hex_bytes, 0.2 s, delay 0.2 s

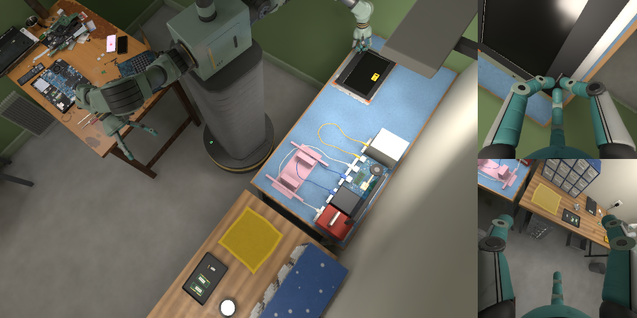R -486 926 373, 52 63 -57, -69 -8 -72, 142, tips 0 -82 147, 71 41 147, -71 41 147. L 544 1341 1084, 21 96 -17, -91 13 -38, 10, tips 0 13 146, 11 -7 146, -11 -6 145. Base. Camera 1379, -10 94 32, 99 11 0

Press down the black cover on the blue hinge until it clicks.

7FA8067FC8008008000008008008008008008008008008007F1810849800800800EB580082D81781B7EC8197E67EC819800800800
